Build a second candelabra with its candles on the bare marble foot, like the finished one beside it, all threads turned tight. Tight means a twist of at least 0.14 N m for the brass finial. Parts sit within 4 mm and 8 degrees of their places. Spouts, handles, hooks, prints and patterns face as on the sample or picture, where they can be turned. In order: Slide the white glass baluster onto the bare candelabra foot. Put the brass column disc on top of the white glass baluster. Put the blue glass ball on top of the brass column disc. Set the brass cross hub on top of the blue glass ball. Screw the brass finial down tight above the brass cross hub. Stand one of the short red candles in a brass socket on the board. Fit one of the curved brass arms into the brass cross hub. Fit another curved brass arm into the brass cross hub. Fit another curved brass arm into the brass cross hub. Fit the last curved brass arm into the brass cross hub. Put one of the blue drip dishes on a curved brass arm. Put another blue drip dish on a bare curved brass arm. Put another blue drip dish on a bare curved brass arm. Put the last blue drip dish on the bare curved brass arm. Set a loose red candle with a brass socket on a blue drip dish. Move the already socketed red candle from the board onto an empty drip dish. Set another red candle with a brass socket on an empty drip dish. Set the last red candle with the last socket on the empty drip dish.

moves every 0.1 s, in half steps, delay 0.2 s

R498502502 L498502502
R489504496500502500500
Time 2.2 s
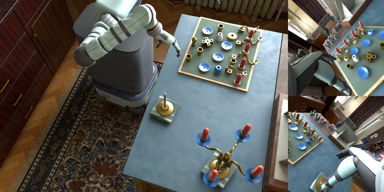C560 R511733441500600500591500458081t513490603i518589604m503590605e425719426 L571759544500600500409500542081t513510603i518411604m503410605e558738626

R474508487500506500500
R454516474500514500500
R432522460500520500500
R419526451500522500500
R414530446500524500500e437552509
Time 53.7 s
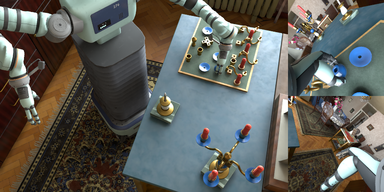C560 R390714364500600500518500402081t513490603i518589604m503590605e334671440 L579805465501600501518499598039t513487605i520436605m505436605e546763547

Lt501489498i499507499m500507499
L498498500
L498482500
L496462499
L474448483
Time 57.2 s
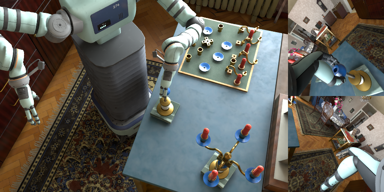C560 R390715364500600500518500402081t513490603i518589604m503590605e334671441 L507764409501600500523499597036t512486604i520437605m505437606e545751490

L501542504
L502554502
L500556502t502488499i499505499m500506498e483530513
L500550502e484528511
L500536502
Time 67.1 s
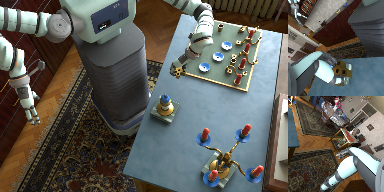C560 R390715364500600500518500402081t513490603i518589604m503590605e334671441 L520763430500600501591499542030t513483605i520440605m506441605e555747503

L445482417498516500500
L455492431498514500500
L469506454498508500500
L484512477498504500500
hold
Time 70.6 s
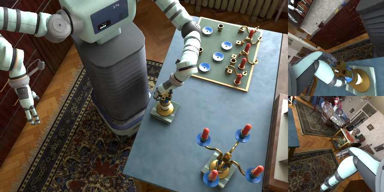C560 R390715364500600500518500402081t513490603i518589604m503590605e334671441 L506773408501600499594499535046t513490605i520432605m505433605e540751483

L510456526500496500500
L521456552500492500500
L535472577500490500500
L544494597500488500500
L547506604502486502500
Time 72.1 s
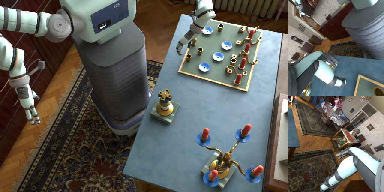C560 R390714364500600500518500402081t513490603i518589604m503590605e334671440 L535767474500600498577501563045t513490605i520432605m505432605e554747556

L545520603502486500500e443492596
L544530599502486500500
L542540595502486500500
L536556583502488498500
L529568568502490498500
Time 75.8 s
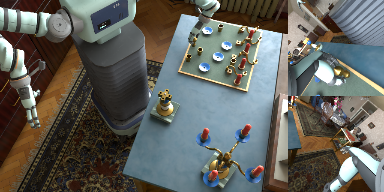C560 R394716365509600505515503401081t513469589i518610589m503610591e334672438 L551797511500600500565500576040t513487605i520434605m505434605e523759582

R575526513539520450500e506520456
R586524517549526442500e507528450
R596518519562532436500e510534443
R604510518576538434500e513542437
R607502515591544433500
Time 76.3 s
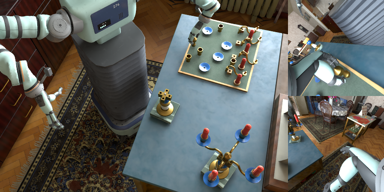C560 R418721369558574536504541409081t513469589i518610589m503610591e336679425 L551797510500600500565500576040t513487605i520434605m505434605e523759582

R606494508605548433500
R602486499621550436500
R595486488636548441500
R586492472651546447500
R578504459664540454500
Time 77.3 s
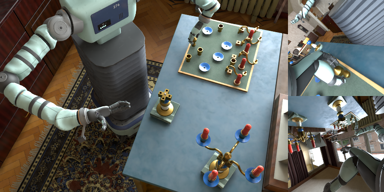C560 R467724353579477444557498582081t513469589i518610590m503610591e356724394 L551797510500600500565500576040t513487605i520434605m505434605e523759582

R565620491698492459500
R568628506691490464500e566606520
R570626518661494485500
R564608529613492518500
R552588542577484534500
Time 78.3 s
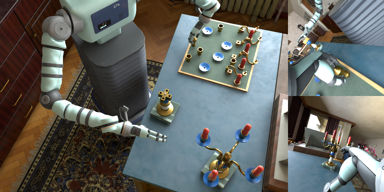C560 R497778368567569528568458440081t513469589i518610590m503610591e384756398 L551797510500600500565500576040t513487605i520434605m505434605e523759582

R503520563535476522500e527502499
R500512557529478519500e523500498
R498508548524480516500e521500498
R497504540518484513500e516500499
R497502530513488508500e513498498
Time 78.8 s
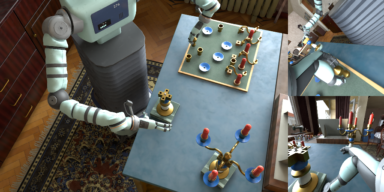C560 R498783386543567561585493448081t513469589i518610590m503610591e391758398 L551797510500600500565500576040t513487605i520434605m505434605e523759582

R497502518507492505500e507496497
R497502508e505496497
hold
hold
hold
hold
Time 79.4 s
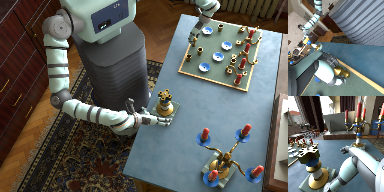C560 R497783390536564568588500453081t513469589i518610590m503610591e393758398 L551797510500600500565500576040t513487605i520434605m505434605e523759582

hold
R496500499
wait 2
R498502500
hold
Lt500497500i500503500m500502500
Lt500495500i500505500m500504500
Lt500495500m500504500
Lt500495500i500505500m500504500
Lt500495500i500505500m500504500
Lt500495500i500505500m500504500
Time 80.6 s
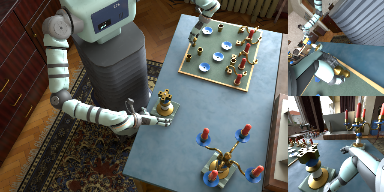C560 R497783390536564568588500453081t513469589i518610590m503610591e393758398 L551797510500600500565500576032t513483605i520438605m505438605e523759582

Lt500495500i500505500m500504500
Lt500495500i500505500m500504500
Lt500500499i499500500m500504500
Lt500497499i499501500m500501500
Lt501492498i499503499m500501499
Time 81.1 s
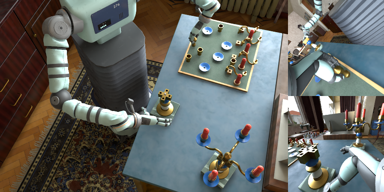C560 R497783390536564568588500453081t513469589i518610590m503610591e393758398 L551797510500600500565500576022t513478605i521444606m505443605e523759582

Lt501488498i500505499m500502499
R498504502 Lt501491498i500504499
R498518502 Li500505499m500503499
R498536500 L498498500t500493498m500504499
R498558500 L498482500
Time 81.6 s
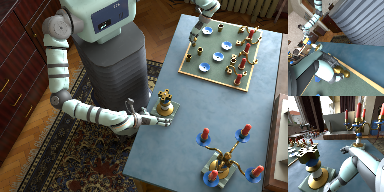C560 R497783390536564568588500453081t513469589i518610590m503610591e393759399 L551797511500600500565500576021t513477605i520444606m505443605e523759582

R498572500 L498462498500498500500t500492498
R498562502 L495442481500492500500e528472503
R498546502 L493428460500486500500t501491498e538472492
R496526499500500500500 L489434433500478500500t501490497i499505498m500504498
L489448413500470500500t501489497i499506498m500505498
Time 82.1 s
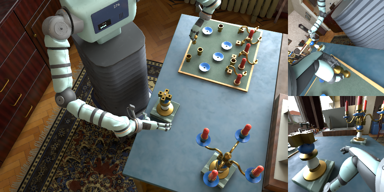C560 R497799390536564568588500453081t513469589i518610590m503610591e396765404 L551787507500600500562500579021t512477604i521444606m505443605e529754583

R498502500 L487460402498466500500
L485466398498464500500e555500439
L486470396498464500500e557500429
L486472396498464500500e558496421
L483474400498462500500e554494414
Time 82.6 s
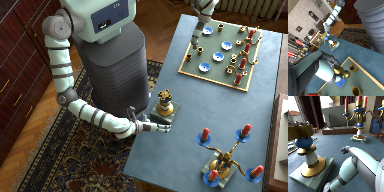C560 R497800390536564568588500453081t513469589i518610590m503610591e396765404 L548774482500600501536499593020t513477604i521445605m505443605e544752568

L481476401498462500500e548494411
L480476403496462499500e542492402
L475476408496462499500e534492396
L472476414498462500500e527490393
L469474420498462500500e519486392
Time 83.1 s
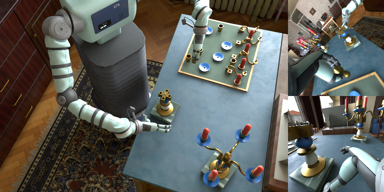C560 R497800390536564568589500453081t513469589i518610590m503610591e396766404 L544767455500600501501499600020t513477604i521445605m505443605e556751543

L466474425498462500500e513482393
L463476431498464500500e505478391
L460476436498464500500e500474394
L457474442498462500500e494468397
L454474447498462500500
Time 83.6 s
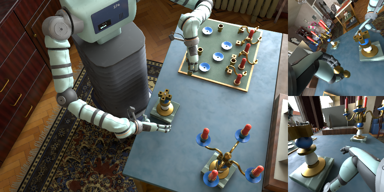C560 R497800390536564568588500453081t513469589i518610590m503610591e396766404 L535760434500600500466500594020t513477604i521445605m505443605e558746514

L451474455500464500500
L450476459500462500500
L448476462498462500500
L446478462498464502500t502489497
L448480462500464502500e469402422
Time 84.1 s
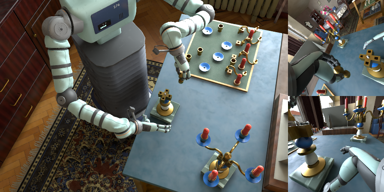C560 R497800390536564568588500453081t513469589i518610590m503610591e396765404 L523753420501600501435500576020t513477604i521445605m505443605e554732488

L449484465500464500500e464388429
L455490470498466500500e456396439
L465500478498474502500e464432461
L480508488498484502500e472468475
L492508497e488488490
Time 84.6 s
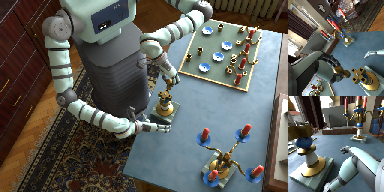C560 R497800390536564568589500453081t513469589i518610590m503610591e396766404 L509749410501600500414501551020t513477604i521444605m505443605e544708471

L498504502e496498497
hold
L500500502500500500500
hold
hold
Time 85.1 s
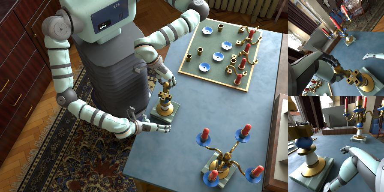C560 R497800390536564568588500453081t513469589i518610590m503610591e396765404 L507751409500600500412500547020t513477604i521444605m505443605e542707469

hold
hold
R502500502
R501500504
hold
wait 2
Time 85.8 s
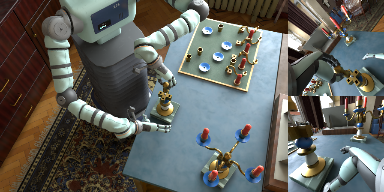C560 R497800390536564568589500453081t513469589i518610590m503610591e396765404 L507751409500600500412500547020t513477604i521444605m505443605e542707469

R510514514
R518526525500502500500
R522534536
R521538540
R518532536
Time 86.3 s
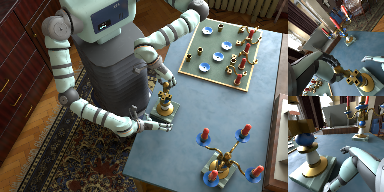C560 R500805395536564568588500453081t513469589i518610590m503610591e398768407 L507751409500600500412500547020t513477604i521444605m505443605e542707469

R512522524
R506512513
Rt499500501
L502502502
Rt496501501
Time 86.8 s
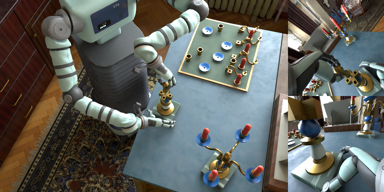C560 R503809400536564568588501453081t517468588i518610590m503610591e401770410 L507751409501600500412500547020t513477604i521444605m505443605e542707469

Rt494501501
Rt494503503i500497502m500497502
Rt495505505i500495504m500495504
Rt496505505
Ri500496504m500496504
Rt496505504i500496504m500496504
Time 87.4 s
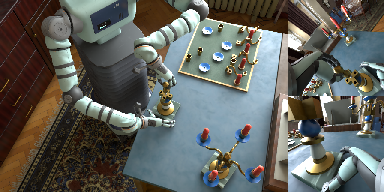C560 R503809400535564568588501453081t517469590i518606593m503606594e401770410 L507751409501600500412500547020t513477604i521444605m505443605e542707470

Ri500495504m500496504
Rt495500500i500493505m500495504
Rt495500499i500492505m500494504
Ri500498501m500494504
Rm499493504
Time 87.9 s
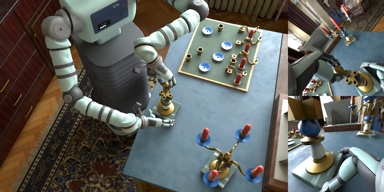C560 R503809400536564568588501453081t517470591i518601598m504601599e401770410 L507751409501600500412500547020t513477604i521444605m505443605e542707470

Rm499493504
Rm499492503
Rt496504503i500495503m499496501
Rt497511507i500489504m499492501
Rt497518511i500483506m499489502
Rt497521512i500482506m499488502
Rt497521511 Lt501490498i498507499m500506498
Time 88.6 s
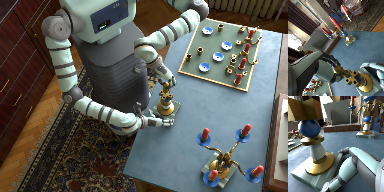C560 R503809400536564568588500452081t517471591i518598599m505597601e401770410 L507751409501600500412500547020t513477604i521444605m505443605e542707470

Rt496521510i500483505m499488502
Rt495520509
hold
hold
Rt493517507i499481506m499486503 L503510505
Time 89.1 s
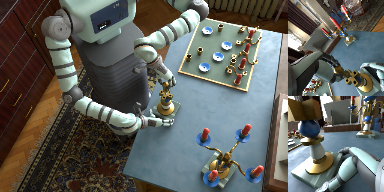C560 R503809400536564568588501453081t520476596i518598599m505598601e401770410 L507751409501600500412500547021t513478605i520445606m505444605e542707470

L505520507498500502500
L505522507496500501500
L505522505496500501500
L503520505
L501516504
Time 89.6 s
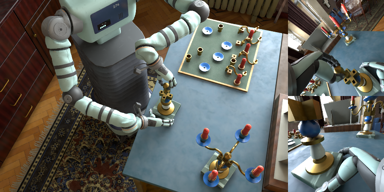C560 R503809400536564568588501453081t520476596i518598598m505598601e401770410 L508755409500600498412501547021t513478605i520445606m505444605e544711471

Rt492515506i500480506 L502514502502500500500
L500514502504500499500
hold
L500506502502500500500
L502506502
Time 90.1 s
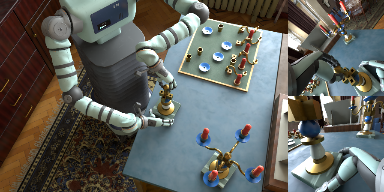C560 R503809400536564568588501453081t520476596i518598598m505598601e401770410 L508758410500600499412501547020t513478605i520445606m505444605e543712470

hold
Rt491514506i500479507m500485503 L502504502500506500500
L500506502500540500500
L500506502500576502500e538582549
L501506504500594502500
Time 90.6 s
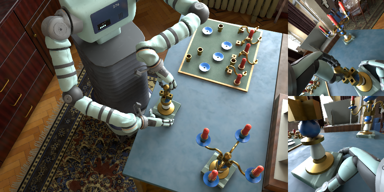C560 R503809400536564568588501453081t520476596i518599599m505598601e401770410 L508758410500600500418500557020t513478605i520445606m505444605e545716473

Rt491513505 L501506504500596500500
L502506502500596500500
L502506502498598500500t500489497i500506498
L502506502498598500500
L502506502500596500500
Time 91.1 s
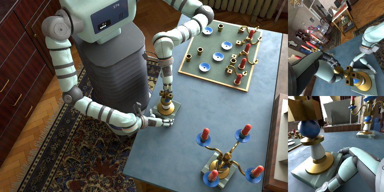C560 R503809400536564568588501453081t520476596i519599599m505598601e401770409 L508758410500600501494499600020t513478605i520445606m505444604e554732488

L502506500500596502500e497516506
Rt490512505i499478506 L502506500500596502500
L502506500498596502500
L500506500498596500500e473498457
L500506500500596500500
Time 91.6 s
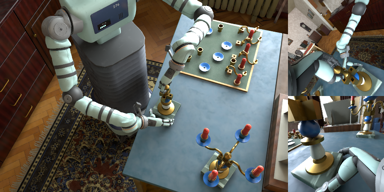C560 R503809400536564568588501453081t520476596i518598599m505598601e401770409 L508758410500600500575500566020t512478605i521446605m505444604e553735488

L500506500500598500500
Rt490511504i499478506 L500506500500598500500
L500504500500590500500
L500504500500556500500
L500504500500520500500
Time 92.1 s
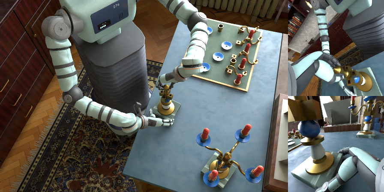C560 R503809400536564568588501453081t520476596i518598599m505598601e401770409 L508758410500600500599500483020t513478604i521446605m505445604e542729473

hold
Rt489510504i500477506m501484503
L500506500t501491498i499504499m500503499
Lt500497500i500501500m500501500
Lt500501500i500499500m500499500
Lt500501500i500499500m500499500
Rt489509503 Lt500502500i500498500m500498500
L500504502t500502500i500498500m500497500
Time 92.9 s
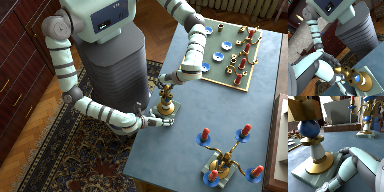C560 R503809400536564568588501452081t520476596i519598599m506598601e401770409 L508758410500600500597500475023t513479605i521444605m505444605e541728471

Lt500505500i500494500m500495500
Lt499504500i499494500
Li499496500
Lm500499501
L502502502500494500500m500499501
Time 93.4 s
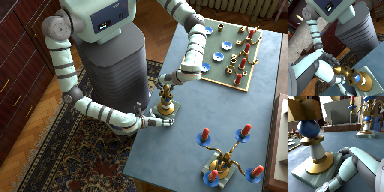C560 R503809400536564568588501452081t520477596i519598599m506598601e401770409 L508758410500600500597500474033t513484605i521438605m506439605e541728471

L502502502500456500500
L500502502500418500500
L502502502500402500500e542534562
L502502502500396500500
L500502502498396502500
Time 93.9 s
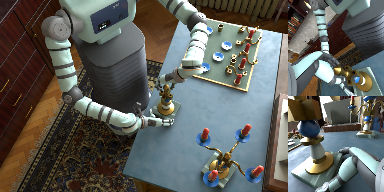C560 R503809400536564568588501452081t520477596i519598599m506598601e401770409 L508759410501600501599499516034t513484605i520438605m506438605e548734481

Rt489508504i499476507 L500502502498398502500
L500502502500398500500e521492528
L500502502500398500500
L500502500500398502500
L500502500500398502500e491474472
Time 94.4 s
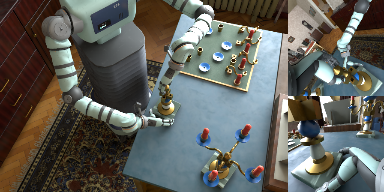C560 R503809400536564568588501452081t520476596i519598599m506598602e401770409 L508759410501600501541499591034t513484605i520438605m506438605e555734491

L500502502500396500500
L498502500500396500500
L500502500500396500500
R499508504 L500502500500400498500
L500500500500414498500
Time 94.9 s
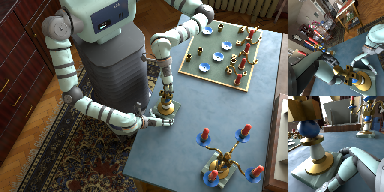C560 R503809400536564568588501452081t520476596i519598599m506597602e401770409 L508759410499600500448499585034t513484605i520438605m506438605e550724479

L500500502500430498500
L497502504502438500500e450382459
Ri499475506m500484503 L502500502500456500500e454384472
L504496501500480500500t500499500
hold
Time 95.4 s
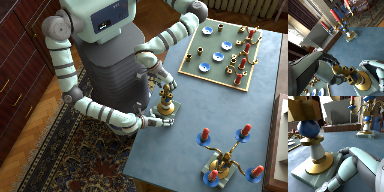C560 R503809400536564568588501453081t520476596i519598599m506597602e401770409 L508759410500600500405500530034t513484605i520438605m506438605e538699467

hold
Lt500498500i500501500m500502500
Lt500494500i500505500m500506500
hold
Lt500494500i500505500m500506500
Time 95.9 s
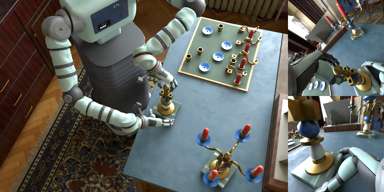C560 R503809400536564568588501452081t520476596i519597599m506597602e401770409 L508759410500600500403500526032t513483605i520438605m506439606e537698466

Lt500495500i500505500
Lt500500499i500505500m500501500
Lt500497499i500501500m500503499
Lt500494498i499502499m500504498
Lt500494499i499501499
L500502502500530500500
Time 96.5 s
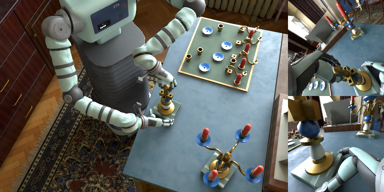C560 R503809400536564568588501452081t520476596i519597599m506597602e401770409 L508759410500600500403500526022t513478604i520444606m506443606e537698466

L500502502500574500500
L502502502498596502500i500503499
L502502502498602502500t501495499
L502502502498604500500t501494499
L500502502500604500500
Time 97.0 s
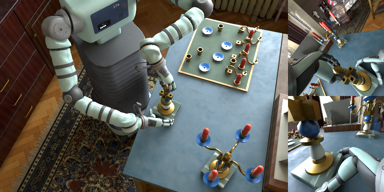C560 R503809400536564568588501452081t520476596i519597599m506597602e401770409 L508759410499600500439499579022t513478605i520444605m506443605e550711478

L500502502500602500500
L500502502498602500500
L500502500498604502500
L500502500500604502500
L502502500500604500500
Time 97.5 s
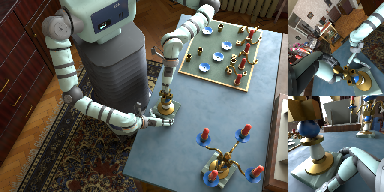C560 R503809400536564568588501452081t520476596i519597599m506597602e401770409 L508759410500600501532500595021t513478605i520444605m506443605e558721492

L500502500498604500500
Rt491509503m501483503 L500502500498602500500
L500502502500604500500
L498502502500604498500
L498502502500602498500
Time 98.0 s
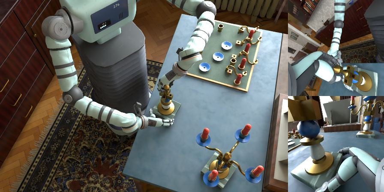C560 R503809400536564568588501453081t520476596i519597599m506597602e401770409 L509759410499600500596501526021t514478605i520444605m506444605e552725482

L498502502500574498500
L500502502498532498500
hold
L500502502500502498500t498493498
Lt498495499i500501500m500502500
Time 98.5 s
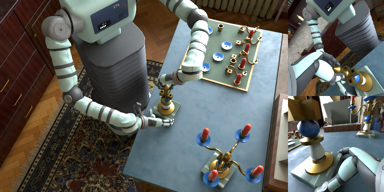C560 R503809400536564568588501453081t521476596i519598599m506597602e401770410 L508759410499600499597501475022t514478605i520444605m506444605e544723472

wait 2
Lt499498500m500501500
Lt501500500i500500499m500500499
Lt500501500i500499500m500499500
L500502502t500502500i500498500m500498500
Lt500502500i500497501m500497500
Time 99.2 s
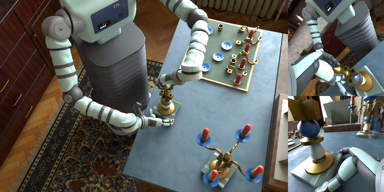C560 R503809400536564568588501453081t521476596i519598599m506597602e401770410 L508759410499600500597501474024t514479605i521443605m506443605e543722472

Lt500504500i500496500m500496500
Lt499504500m500496500
hold
Li499498500
hold
hold
